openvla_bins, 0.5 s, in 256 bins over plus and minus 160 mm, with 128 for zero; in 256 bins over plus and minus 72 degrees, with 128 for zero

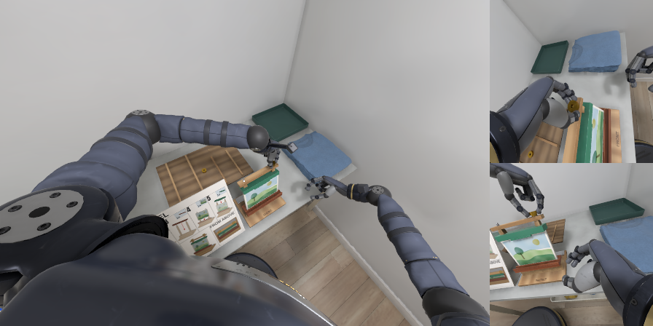R 283 126 697, -74 51 43, -23 -80 56, 25, tips 16 27 124, 23 68 126, 7 67 125, -10 40 66, -22 39 60. L 112 0 669, 11 71 70, -42 67 -62, 20, tips 16 -31 124, 24 -66 125, 6 -66 125, -9 -40 61, -21 -40 55. Base. Head 22 55. Camera 1587, 0 -57 -82

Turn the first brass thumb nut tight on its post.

128 128 128 128 128 128 67 128 128 128 128 128 128 128 128 128 128 128 128 128 128 128 128 128 128 133 159 159 56 127 139 131 129 121 130 128 123 130 128 128 128 128 128 128 128 128 128 128 128
